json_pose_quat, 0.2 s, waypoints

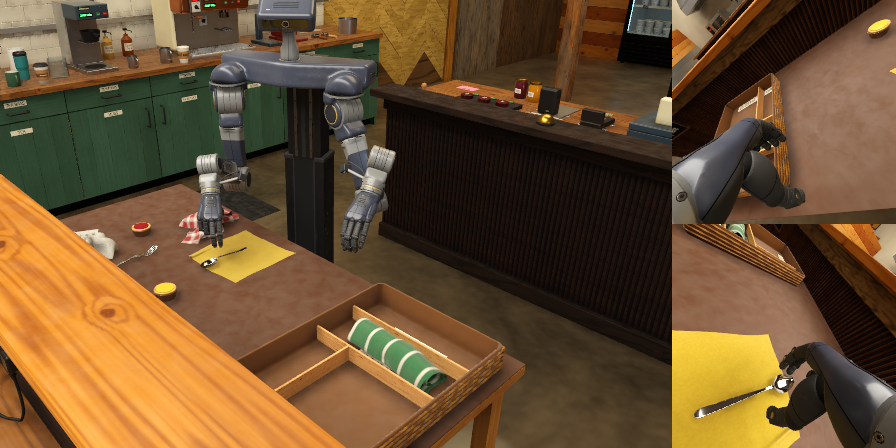R 422 -82 77, 2 3 -100, 89 46 3, 57, tips 15 11 124, 23 83 126, 6 83 125, -10 40 66, -22 39 60. L 448 383 173, 0 0 -100, -98 18 0, 75, tips 16 -2 124, 21 -92 125, 4 -92 125, -12 -93 121, -28 -94 108. Base. Camera 1871 869 964, -84 -32 -44, -36 93 0
{"right": {"position": [0.422, -0.082, 0.077], "rotation": [0.001, -0.520, -0.854, -0.019], "gripper": 0.057, "thumb": [0.015, 0.011, 0.124], "index": [0.023, 0.083, 0.126], "middle": [0.006, 0.083, 0.125], "ring": [-0.010, 0.040, 0.066], "little": [-0.022, 0.039, 0.060]}, "left": {"position": [0.448, 0.383, 0.173], "rotation": [0.001, 0.641, -0.767, 0.000], "gripper": 0.075, "thumb": [0.016, -0.002, 0.124], "index": [0.021, -0.092, 0.125], "middle": [0.004, -0.092, 0.125], "ring": [-0.012, -0.093, 0.121], "little": [-0.028, -0.094, 0.108]}, "base": [0.000, 0.000, 0.000]}

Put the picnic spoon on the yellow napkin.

{"right": {"position": [0.430, -0.084, 0.078], "rotation": [0.001, -0.451, -0.892, -0.015], "index": [0.024, 0.083, 0.126], "little": [-0.021, 0.039, 0.060]}, "left": {"gripper": 0.076, "thumb": [0.015, -0.002, 0.125], "index": [0.022, -0.093, 0.125], "middle": [0.004, -0.093, 0.125]}}
